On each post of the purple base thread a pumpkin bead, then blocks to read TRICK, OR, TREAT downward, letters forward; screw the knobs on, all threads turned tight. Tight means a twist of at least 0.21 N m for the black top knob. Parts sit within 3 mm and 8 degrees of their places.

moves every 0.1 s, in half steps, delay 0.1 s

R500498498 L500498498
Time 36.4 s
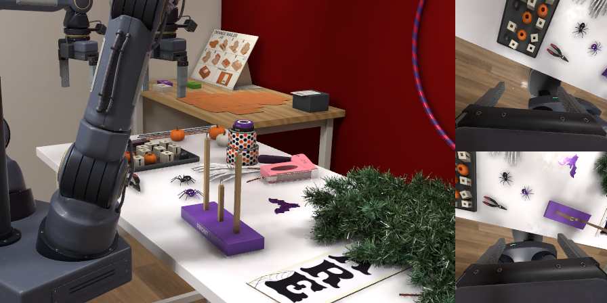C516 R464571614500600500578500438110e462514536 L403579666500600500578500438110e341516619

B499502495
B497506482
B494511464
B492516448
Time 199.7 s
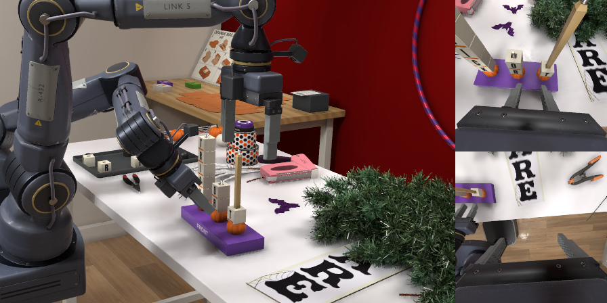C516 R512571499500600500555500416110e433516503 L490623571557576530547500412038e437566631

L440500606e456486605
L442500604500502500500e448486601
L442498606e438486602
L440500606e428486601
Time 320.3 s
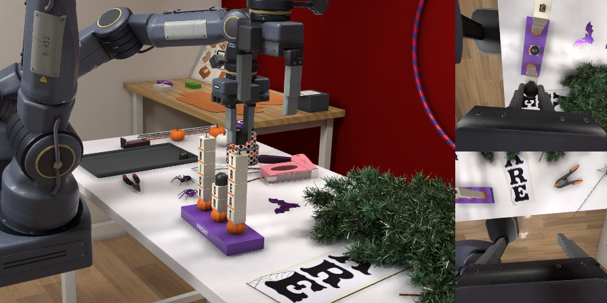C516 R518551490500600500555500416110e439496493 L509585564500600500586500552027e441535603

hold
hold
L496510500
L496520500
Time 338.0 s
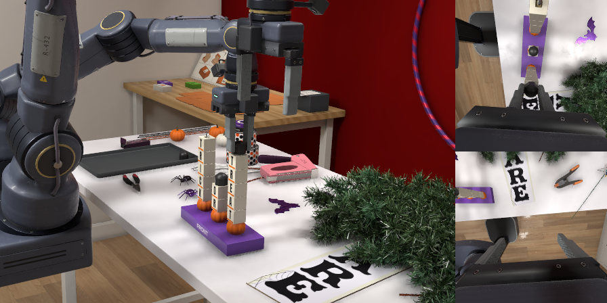C516 R518551490500600500555500416110e439496493 L509590564499600500588500547027e442537605

L498498500500572498500
L496498500500594500500
L496498500500610500500
L496498500498616500500e506514506
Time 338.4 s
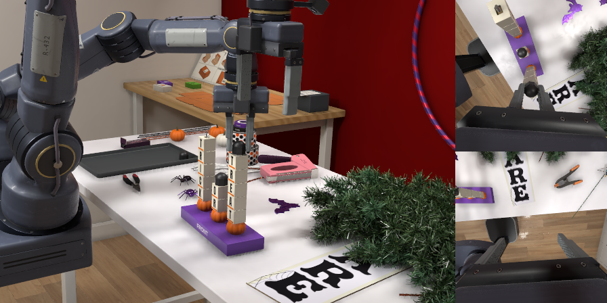C516 R518551490500600500555500416110e439496493 L509590564500600500600500495027e442537605

L496498500498618500500
L496498500498618500500
L496498500500618500500
L496498500500614500500e506512502
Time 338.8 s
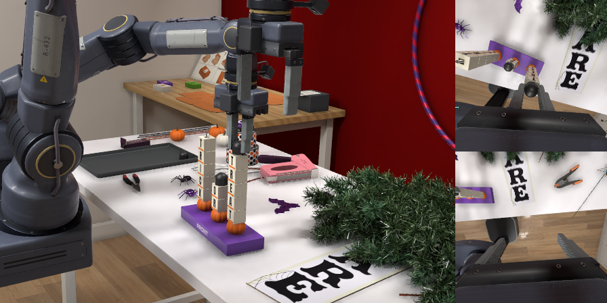C516 R518551490500600500555500416110e439496493 L509590564500600500556500417027e443539606

L496498500500616500500
L496498500500614500500
L494498500500614500500
L494498500500614500500e506514504
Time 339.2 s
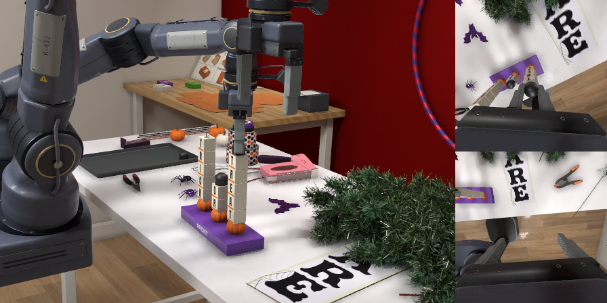C516 R518551490500600500555500416110e439495493 L509590564500600500478500402027e444540607

L496498502500618500500
L496498502500618500500
L496498502500616500500
L496498502500614500500
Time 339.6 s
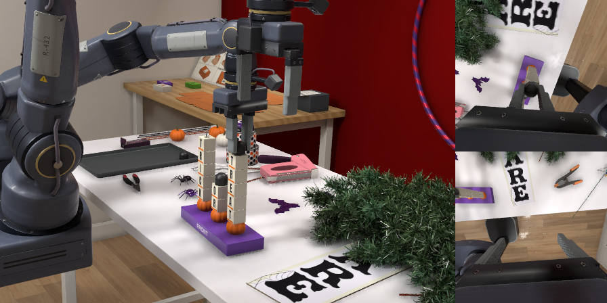C516 R518551489500600500555500416110e439495493 L509590564500600500419500442027e444542608

L496498502500614500500e506512500
L496498502500614500500
L496498502500616500500
L496498502500616500500
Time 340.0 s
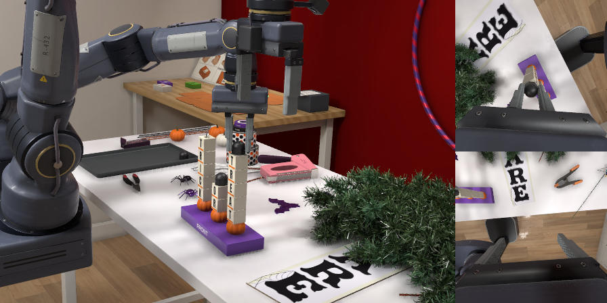C516 R518551490500600500555500416110e439495493 L509590564500600500402500519027e445544608

L498498502500614500500e504512498
L498498502500616500500
L498498502500614500500
L496498502500616500500
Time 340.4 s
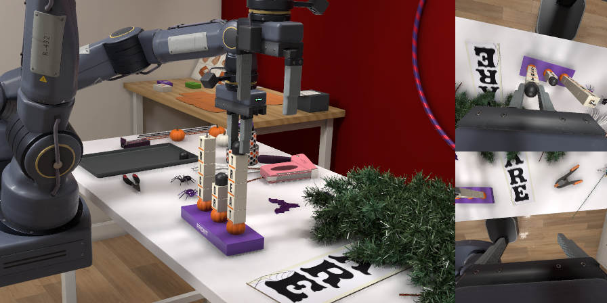C516 R518551490500600500555500416110e439496493 L509590564500600500446500584027e445545608

L496498502500606500500e504510498
L498498502500586500500
L498496502500558500500
L496498500500528498500
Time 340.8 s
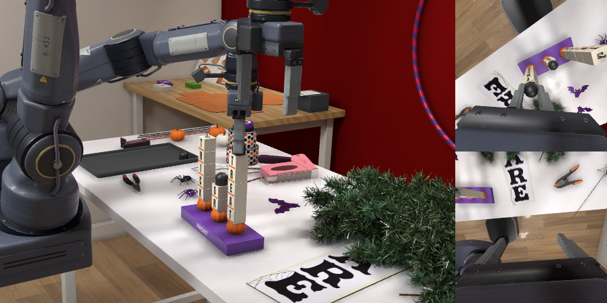C516 R518551490500600500555500416110e439496493 L509590564499600500512500599027e446546608

L496498500
hold
hold
L498496502500498500511
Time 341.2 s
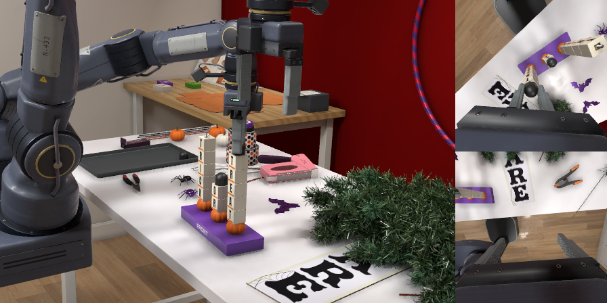C516 R518551490500600500555500416110e439496493 L509590564500600500519500598027e446546609

hold
hold
hold
hold
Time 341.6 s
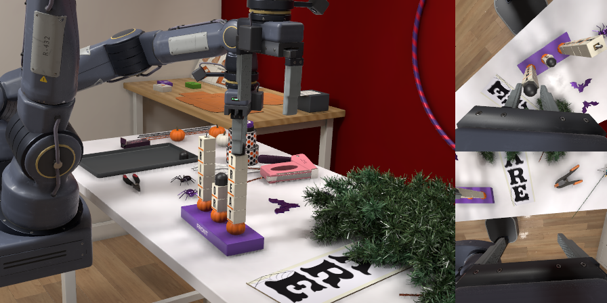C516 R518551490500600500555500416110e439496493 L509590565500600500518500598038e446546609

L496500498
L496500498500492500500
L496500500500476500500
L496500502500448500500
L496498502500414500500e502500498
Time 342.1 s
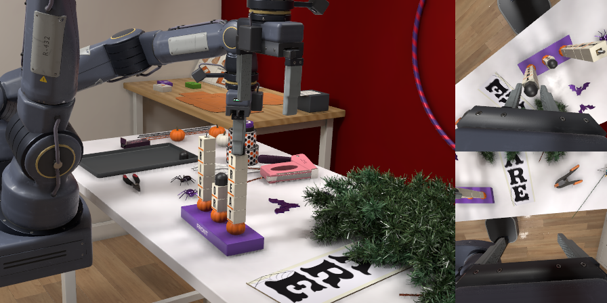C516 R518551490500600500555500416110e439496493 L509590564500600500501500600038e446546609

L498498500500390500500
L498498500500382500500
L496498500500382500500
L496498500500380500500e498496498
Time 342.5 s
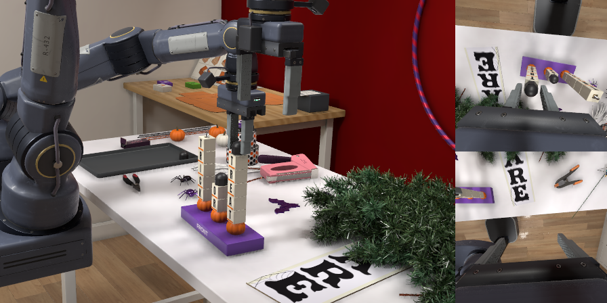C516 R518551490500600500555500416110e439496493 L509590564500600500437500578038e446545608

L496498502502380500500
L496500500500384500500
L498498500500382500500e500496494
L496498500500384500500
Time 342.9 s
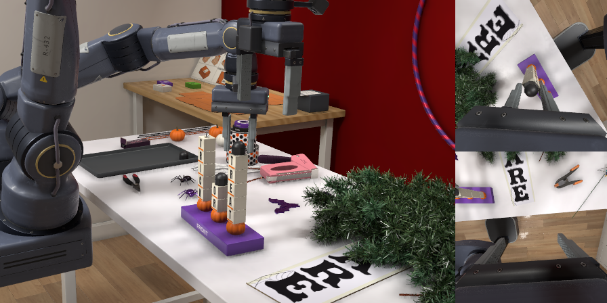C516 R518551490500600500555500416110e439496493 L509590564500600500400500495038e445543608

L496498502500382500500
L496498502500382500500e498496498
L498498500500382500500
L498498500500384500500
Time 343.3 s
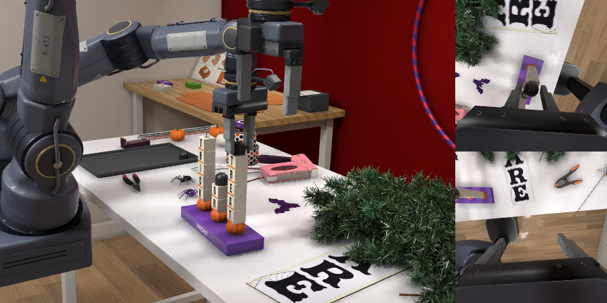C516 R518551490500600500555500416110e439496493 L509590564500600500429500429038e444542608

L496498500500382500500e498494496
L496498500500382500500
L496500500500382500500
L496498500500380500500e498494496
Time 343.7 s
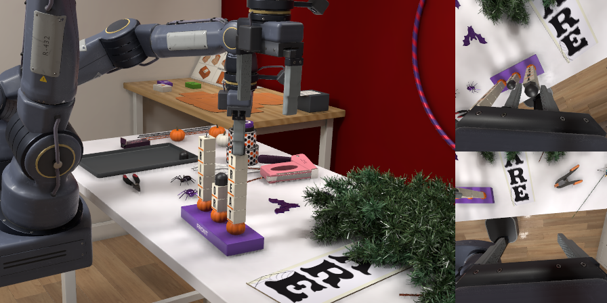C516 R518551490500600500555500416110e439496493 L509590564500600500505500400038e444541607

L496498502500384500500
L496498502500382500500
L498498500500382500500
L496498500500382498500e498496498
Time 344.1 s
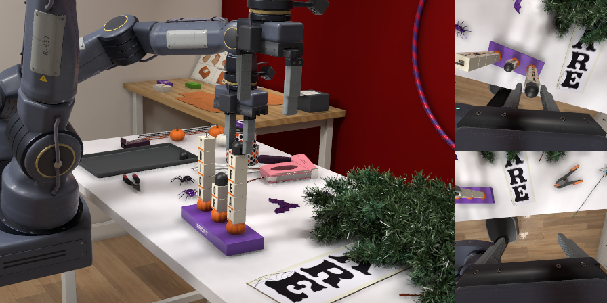C516 R518551490500600500555500416110e439495493 L509590564500600500583500444038e443538606

L496498500500380498500
L496498502500384500500
L498496500500388500500
L498498500500394500500
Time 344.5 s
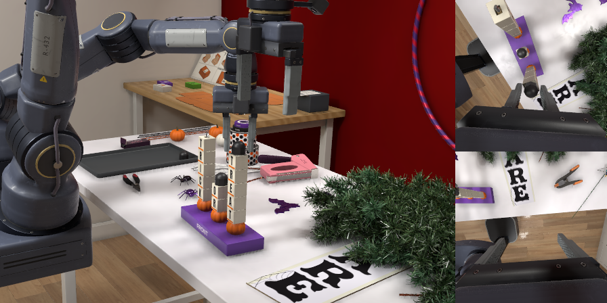C516 R518551490500600500555500416110e439496493 L509590564500600500599500514038e442537605

L496498500500420500500e500500498
L496498500500456500500
hold
hold
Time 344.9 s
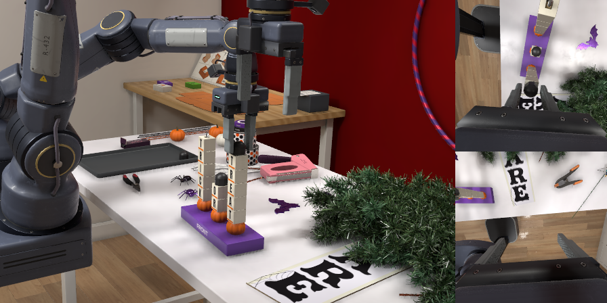C516 R518551490500600500555500416110e439495493 L509590564499600500582500557038e442536605

hold
L496498500500502498495
hold
hold
L498498502500500500495
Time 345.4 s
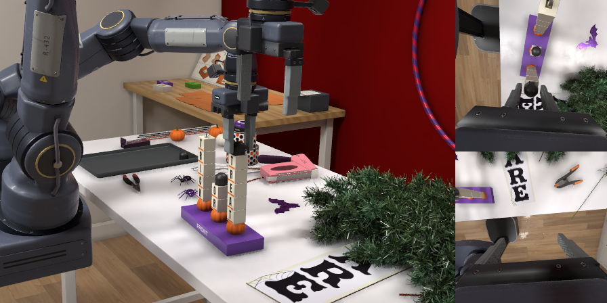C516 R518551490500600500555500416110e439495493 L509590564500600500583500556034e442536605

hold
L496500500500500500495
hold
hold
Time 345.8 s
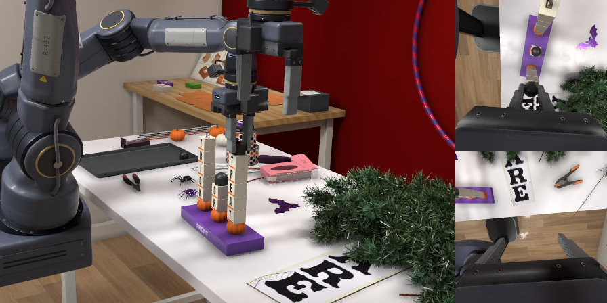C516 R518551490500600500555500416110e439495493 L509590564500600500583500556027e442536605

L498500502500514500500
L498500502500540500495
L498500502500570500500
L498500502500594500500
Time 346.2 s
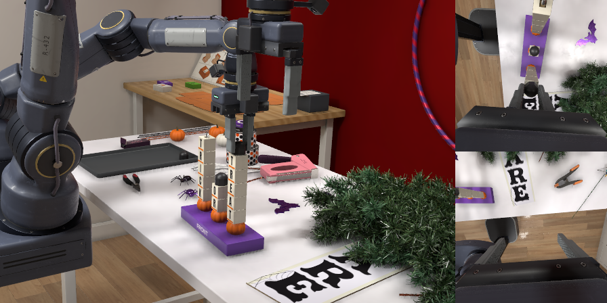C516 R518551490500600500555500416110e439495493 L509590564500600500589500546027e442536605

L498498502500604500500
L496498502500610500500e506514506
L496498500500608500500
L496498502500612500500
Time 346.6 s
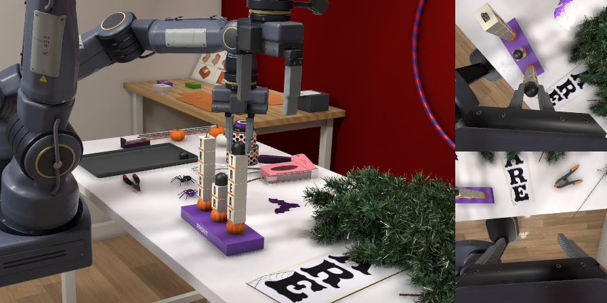C516 R518551489500600500555500416110e439496493 L509590564500600500598500478027e442538606

L496498500500612500500
L496498502500610500500
L496498502500612500500e506514504
L496498502500610500500
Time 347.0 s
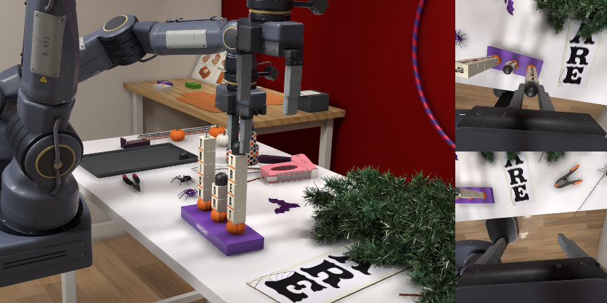C516 R518551490500600500555500416110e439496493 L509590564500600500554500416027e443539607

L496498502500608500500
L496498502500612500500
L496498502500610500500e506512500
L496498502500610500500
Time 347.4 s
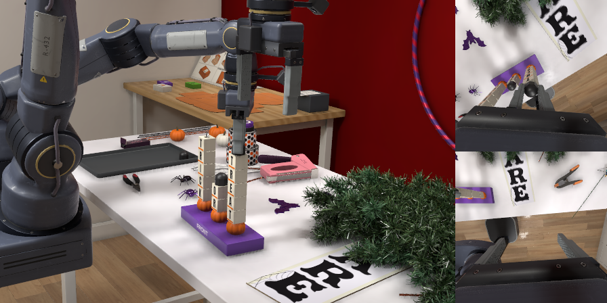C516 R518551489500600500555500416110e439496493 L509590564500600500468500405027e444541607

L496498502500608500500
L496498502500610500500
L496498502500612500500e506512500
L496498502500612500500
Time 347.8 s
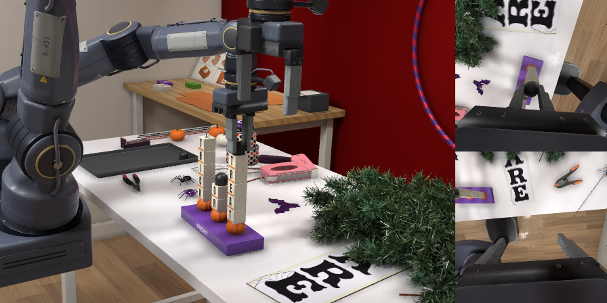C516 R518551489500600500555500416110e439496493 L509590564500600500416500445027e444542608

L496498502500610500500
L496498502500610500500
L496498502500612500500e504510500
L496498502500610500500
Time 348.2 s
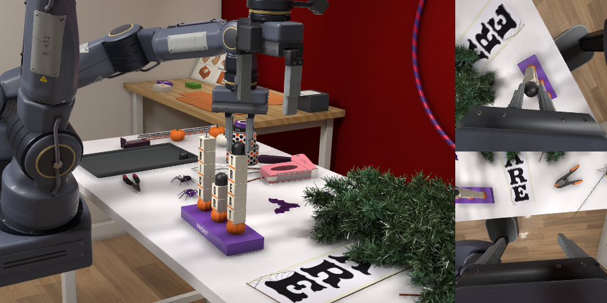C516 R518551490500600500555500416110e439496493 L509590564500600500402500521027e445544608

L498498502500612500500
L498498502500610500500
L496498502500610498500e504510502
L496498502500612498500
